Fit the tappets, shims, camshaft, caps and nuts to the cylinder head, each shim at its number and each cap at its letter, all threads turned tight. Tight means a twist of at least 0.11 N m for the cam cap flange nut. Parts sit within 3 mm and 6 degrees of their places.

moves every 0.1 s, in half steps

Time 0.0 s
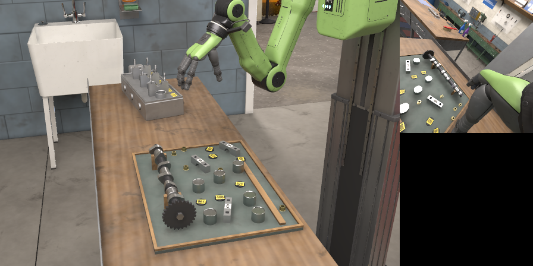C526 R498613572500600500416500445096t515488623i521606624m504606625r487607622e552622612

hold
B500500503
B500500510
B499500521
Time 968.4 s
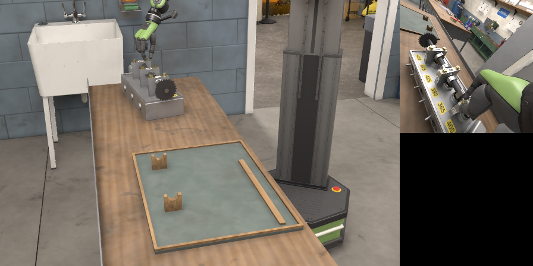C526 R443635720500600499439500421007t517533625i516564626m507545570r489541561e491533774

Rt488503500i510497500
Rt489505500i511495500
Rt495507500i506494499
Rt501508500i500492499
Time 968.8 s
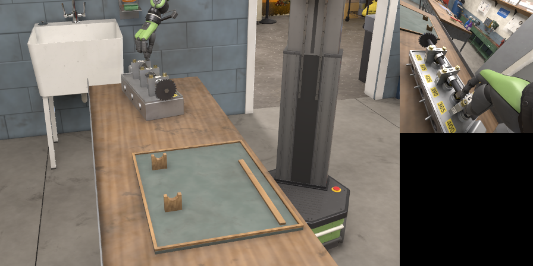C526 R443635720500600499439500421003t505535625i527560626m507545570r489541561e491533774

Rt506509499i495491498
Rt507509499i495491498
Rt508506499i497495498
Rt508505499i498496498
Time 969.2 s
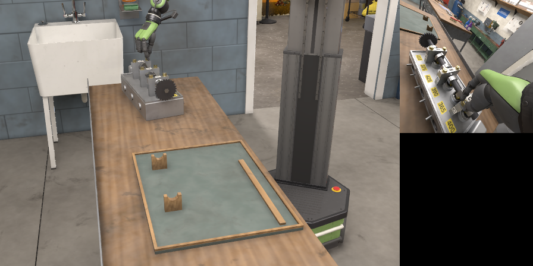C526 R443635720500600499439500421000t506540625i524555625m507545570r489541561e491533774

Ri497496498
Rt508506498i496496498
Rt508507498i496495498
Rt508507497i496494498
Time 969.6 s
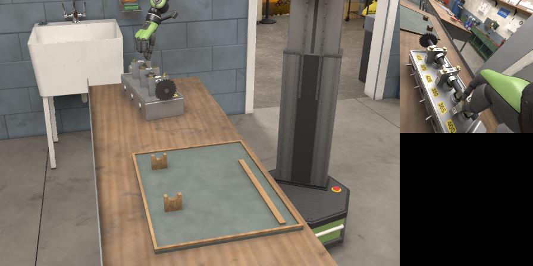C526 R443635720500600499439500421000t511537625i520557625m507545570r489541561e491533774

Rt508508497i497494498
hold
hold
Rt500497500i498503500
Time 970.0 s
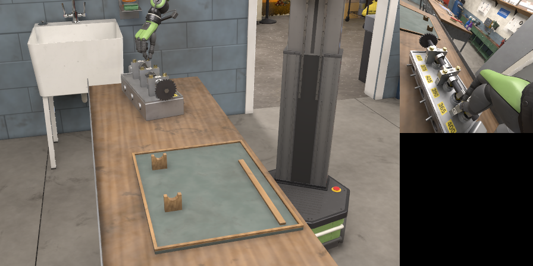C526 R443635719500600499439500421000t517538625i517558625m507545570r489541561e491533773

Rt500494500i498506500
Rt499494500i499505500
Rt495496500i504502500
Rt490501500i509499500
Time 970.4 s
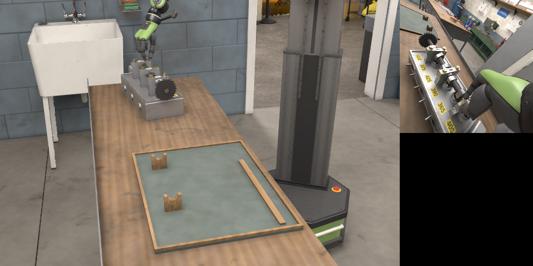C526 R443635720500600499439500421007t517533625i516563626m507545570r489541561e491533774

Rt488505500i511496500
Rt492506500i508494499
Rt498507500i502493499
Rt505509499i497491498
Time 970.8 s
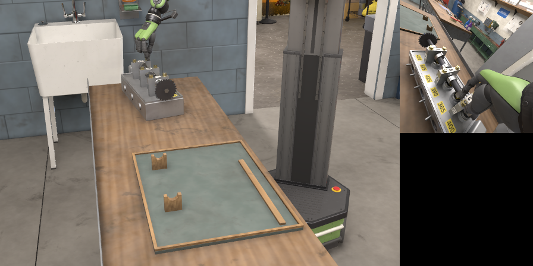C526 R443635720500600499439500421000t505537625i527559625m507545570r489541561e491533774

Rt507509499i495491498
Rt508506499i496495499
hold
Rt508505499i497496498
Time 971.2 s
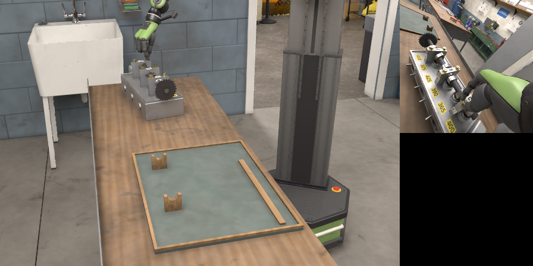C526 R443635720500600499439500421000t507539625i524555625m507545570r489541561e491533774

Ri497496498
Rt509506498i496495498
Rt510507498i496495498
Rt511507498
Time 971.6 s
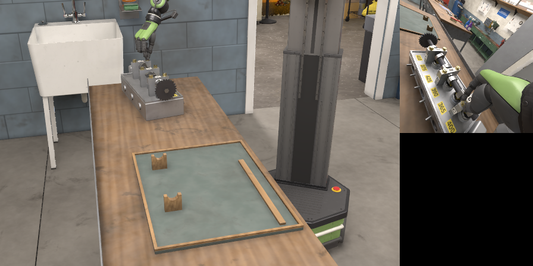C526 R443635720500600499439500421000t508538625i520557625m507545570r489541561e491533774

Rt511508498i498494498
hold
Rt504499500i498502500
Rt500494500i498506500
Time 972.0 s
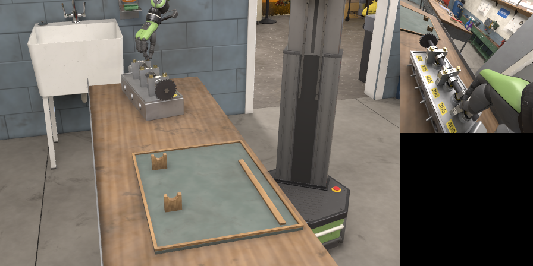C526 R444635719500600499439500421000t518539625i517558625m507545570r489541561e491533773

Rt499493500
Rt496495500i502504500
Rt492499500i507500500
Rt488503500i510497500
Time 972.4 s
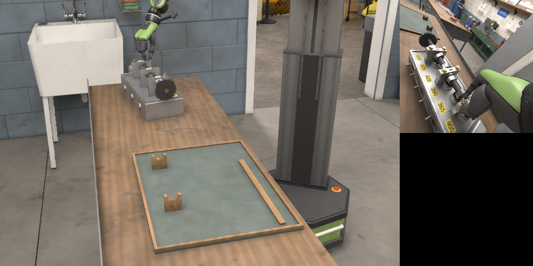C526 R443635720500600499439500421007t514532625i519563625m507545570r489541561e491533774

Rt489505500i509495500
Rt495507499i504494499
Rt503508499i499492498
Rt507510499i496491498
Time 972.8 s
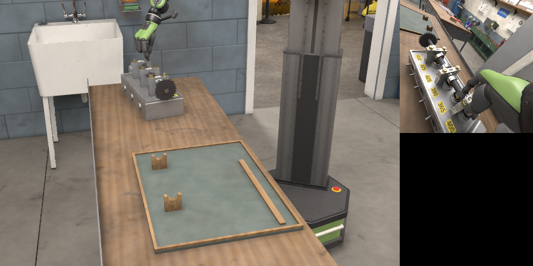C526 R443635720500600499439500421000t504538625i527558625m507545570r489541561e491533774

Rt508506500
Ri497495499
Rt508505499
Ri496496498
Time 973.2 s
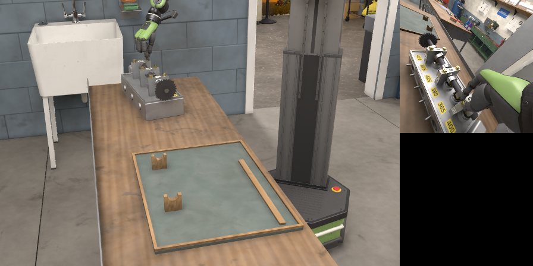C526 R443635720500600499439500421000t507539625i524555625m507545570r489541561e491533774

Rt509506498i496496498
Rt510506498i496496498
Ri496495498
Rt511507498
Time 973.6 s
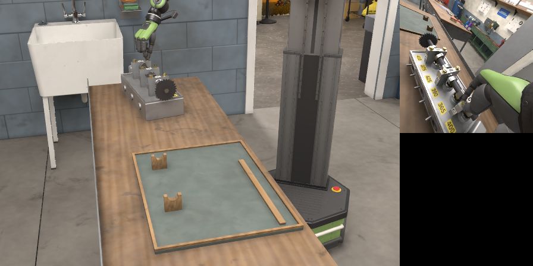C526 R443635720500600499439500421000t509537625i519557625m507545570r489541561e491533774

hold
Rt508499500i498502500
Rt505497500i498504500
Rt501494500i498506500
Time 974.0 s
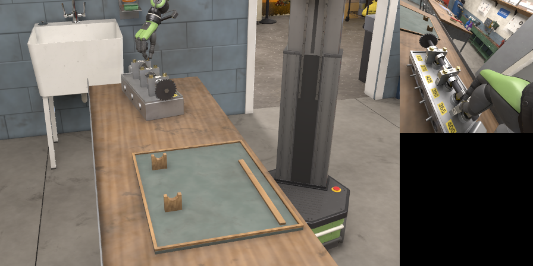C526 R443635719500600499439500421002t517535625i516560625m507545570r489541561e491533773

Rt498495500i500505500
Rt494498500i505502500
Rt489502500i509498500
Rt489505500i511495500
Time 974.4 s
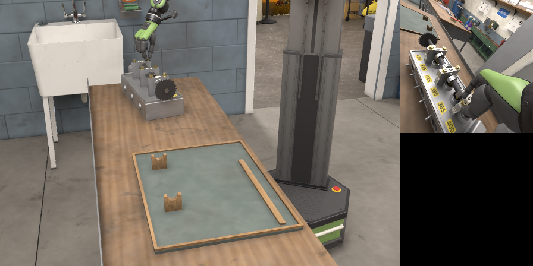C526 R443635720500600499439500421006t509533625i522562625m507545570r489541561e491533774

Rt493506500i507494500
Rt500507499i501493499
Rt505509499i496491498
Rt507509499i495491498
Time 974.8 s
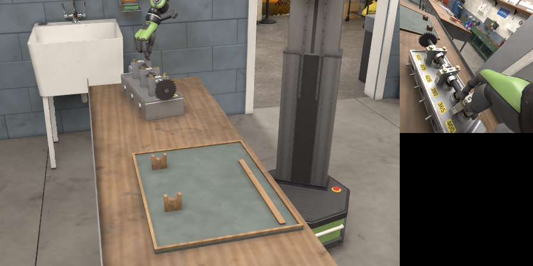C526 R443635720500600499439500421000t507539625i525555625m507545570r489541561e491533774

Rt507506500i496495499
Rt507505499
Rt508505499
Rt509506498i497496498
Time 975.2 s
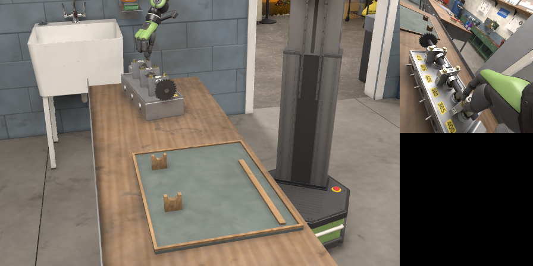C526 R443635720500600499439500421000t507538625i523555625m507545570r489541561e491533774

Rt509506498i496496498
Rt510507497i496495497
Ri496494497
Rt510508498
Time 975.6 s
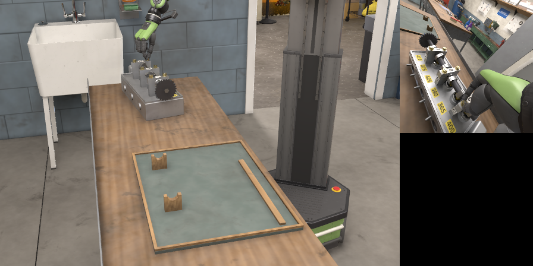C526 R443635720500600499439500421000t509537624i518558625m507545570r489541561e491533774

Rt510508498
Rt507498500i499502500
Rt503495500i499505500
Ri499506500
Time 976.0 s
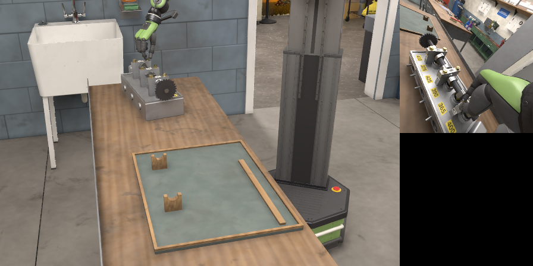C526 R443635719500600499439500421002t517536624i516560625m507545570r489541561e491533773

Rt495496500i503504500
Rt491500500i508500500
Rt488504500i511496500
Rt491506500i509494500
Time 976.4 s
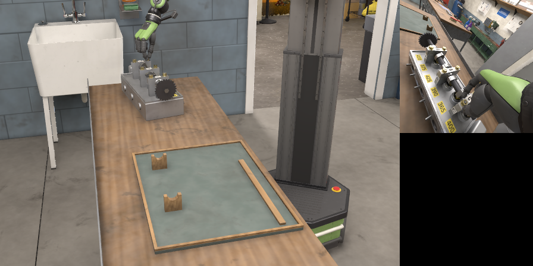C526 R443635720500600499439500421006t509533625i523563625m507545570r489541561e491533774

Rt497507500i503493500
Rt504508500i498492499
Rt507509499i495491498
Rt508506499i496494498
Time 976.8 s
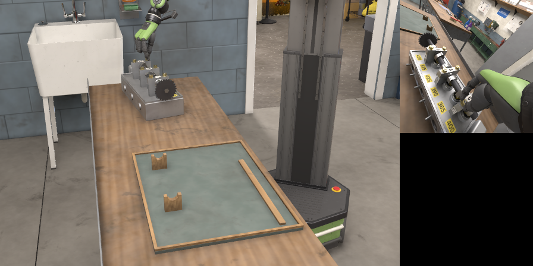C526 R443635720500600499439500421000t507539625i525555625m507545570r489541561e491533774

hold
hold
Rt507506499i497496499
Rt508506498i497496498
Ri496496498
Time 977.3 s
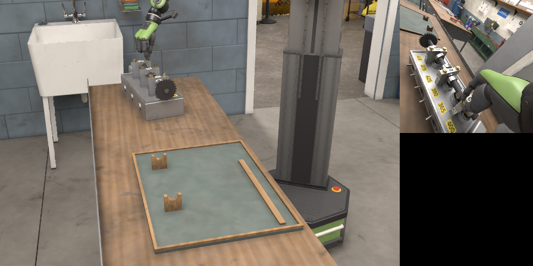C526 R443635720500600499439500421000t508538625i522556625m507545570r489541561e491533774

Rt509506498
hold
Ri498495498
Rt503500500i499503500
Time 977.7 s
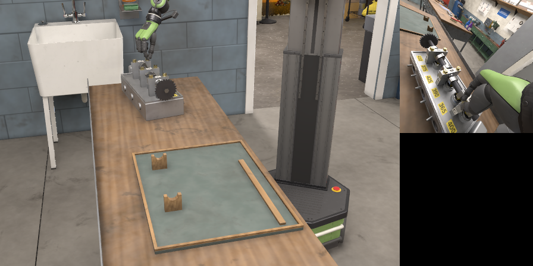C526 R444635719500600499439500421000t515538625i519556625m507545570r489541561e491533773

Rt499496500i500506500
Rt497494500i501507500
Rt495496500i502504501
Rt494500500i505501501
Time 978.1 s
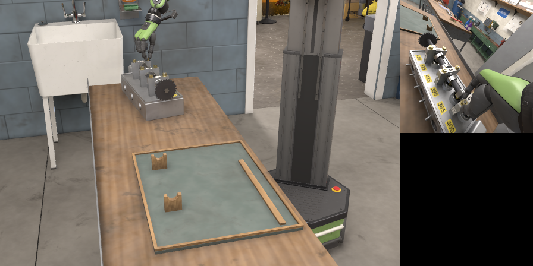C526 R443635720500600499439500421006t511533625i520563625m507545570r489541561e491533774

Rt493503500i507497500
Rt493505500i507496500
Rt497505499i503495499
Rt502507499i499493499
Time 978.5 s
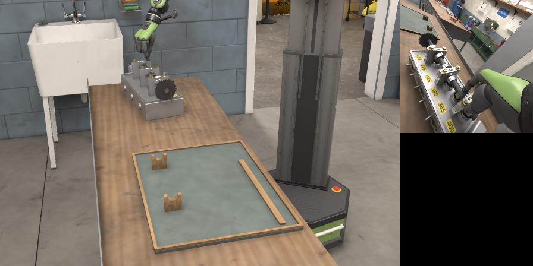C526 R443635720500600499439500421000t505538625i527558625m507545570r489541561e491533774

Rt506509499i495491498
Rt507508499i495491498
Rt507506500i496495499
hold
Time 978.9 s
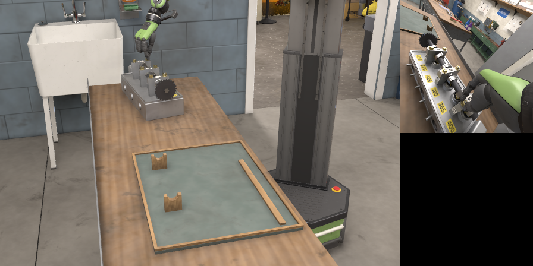C526 R443635720500600499439500421000t506540625i523555625m507545570r489541561e491533774

Rt507505499i498496498
Rt508506499
Ri499497498
hold
Ri498496498
Rt508506498
hold
Rt505505498i500497499
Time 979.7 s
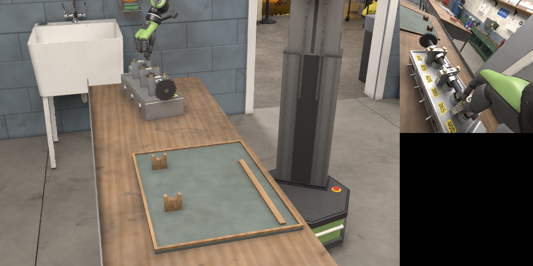C526 R443635720500600499439500421000t508538625i522555625m507545570r489541561e491533774

Rt501499500i502503500
Rt499496500i503506500
Rt500496500i501506500
Rt503496500i498505501
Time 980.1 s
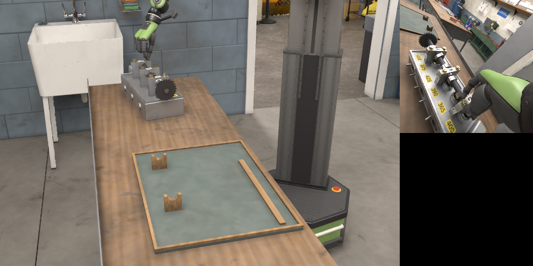C526 R443635720500600499439500421003t507535624i524560624m507545570r489541561e491533774

Rt506496500i494504501
Rt508497500i493503500
Rt499500500i501500500
Rt500499500i498499500m500499503r500499502
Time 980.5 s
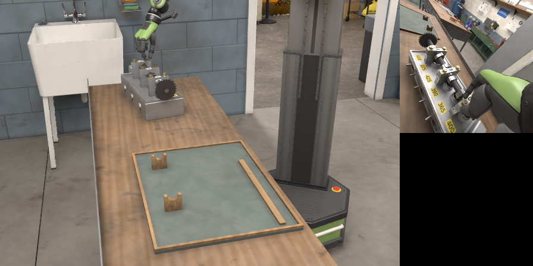C526 R443635720500600499439500421008t514532624i518564625m507545570r489541561e491533774

Rt501499500i497499500m499499504r501499505
Rm499499504
hold
R500502500
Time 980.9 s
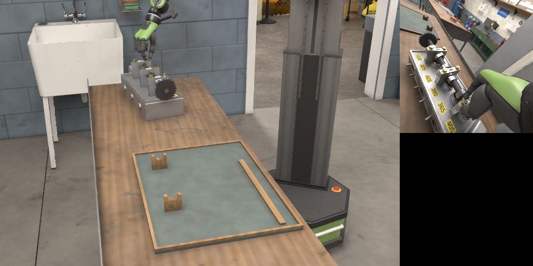C526 R443635720500600499439500421008t515531624i516563625m506544574r490540566e491533774

R500504500
hold
hold
hold
Rt500505500i500496500
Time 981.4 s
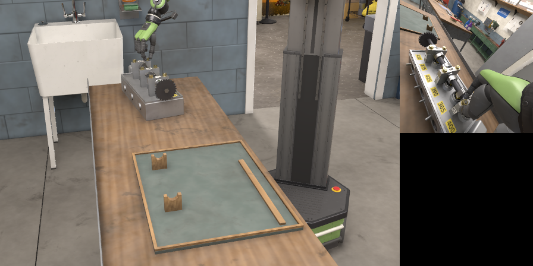C526 R443636720500600499439500421008t515531624i515563625m506544574r490540566e491533774

hold
Rt500505500
Rt500505500i500501500
Rt500503499i500496499r500500499
Rt501506498i501493498m500500497r500500497
Ri501492498
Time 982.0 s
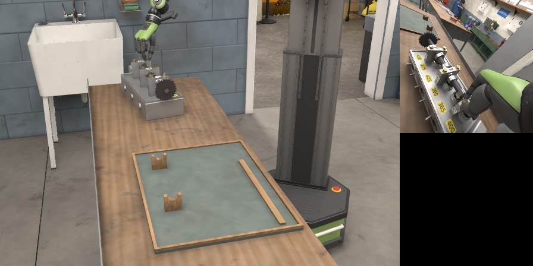C526 R443636720500600499439500421002t515536625i515562626m506544574r490540566e491533774

Rt500506498i501492498m500500497r500500497
Rm500500497r500500497
Rt500504499i501495499m500500497r500500497
Rm500500497
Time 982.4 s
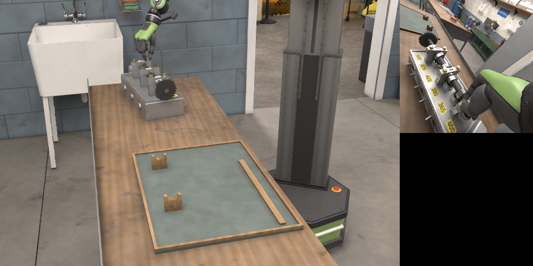C526 R443636720500600499439500421002t515536624i516561625m506544569r490540561e491533774

Rr500501499
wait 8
Rm500500501r500500501
Rt500497500i500503500m500500502r500500502
Rt499495500i501505500m500500503r500500503
Rt495496500i504504500m500500503
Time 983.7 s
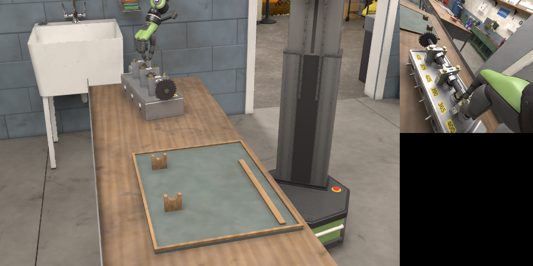C526 R443636720500600499439500421007t515533624i517564626m506544570r490541563e491533774

Rt491500500i509500500m500500503r500500502
Rt489505500i511496500r500500502
Rt491507500i508494500m500500502
Rt497507500i502493500r500500502
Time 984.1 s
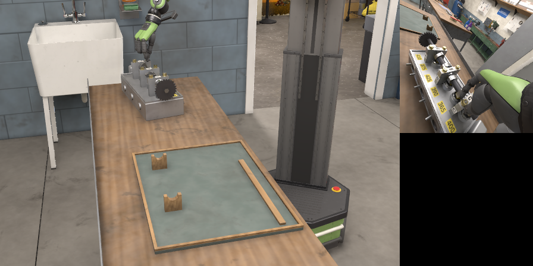C526 R443636720500600499439500421003t504535625i527561626m506544573r490541565e491533774

Rt504508499i497492498
Rt508509499i495491498m500501501
Rt508505499i496494498r500500501
Ri497496499
